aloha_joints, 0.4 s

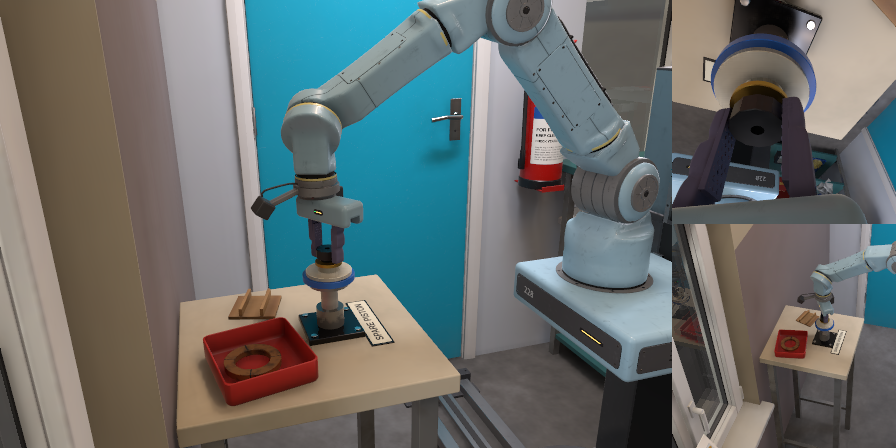R joints -12 36 -15 89 -7 65 125, 614 25 134, 0 0 -100, 52 -85 0, 34. Torso joints 511. Camera 774 805 442, -22 -92 -32, -97 25 -4
[-0.213, 0.634, -0.262, 1.561, -0.117, 1.138, 2.174, 0.47, 0.511]

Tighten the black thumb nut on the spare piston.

[-0.270, 0.628, -0.348, 1.587, -0.064, 1.127, 2.413, 0.33, 0.512]
